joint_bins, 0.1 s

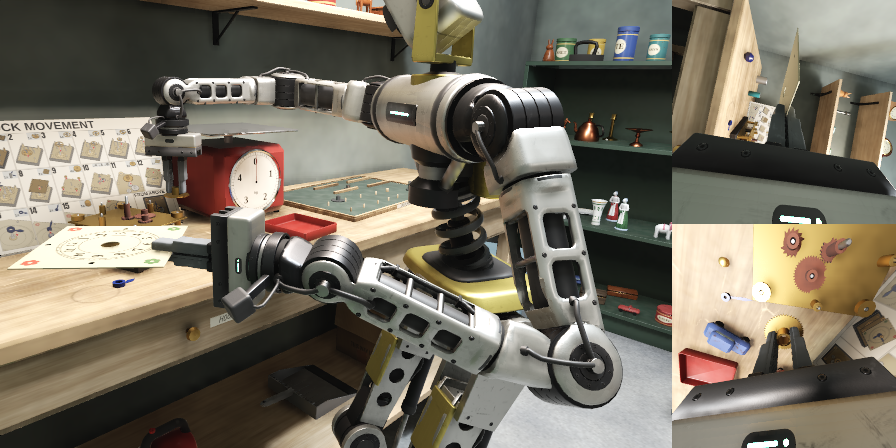R joints 100 62 -101 86 -85 88 -48, 478 -377 133, 0 0 -100, 95 -32 0, 18. L joints -3 32 -6 125 49 -24 77, 486 171 170, 86 -50 0, 0 0 100, 1. Torso joints 433. Base. Camera 459 773 370, -29 -92 -27, -96 29 3

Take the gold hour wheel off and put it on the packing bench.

119 134 127 133 123 119 128 0 128 128 128 128 128 128 128 0 128 128 128 128
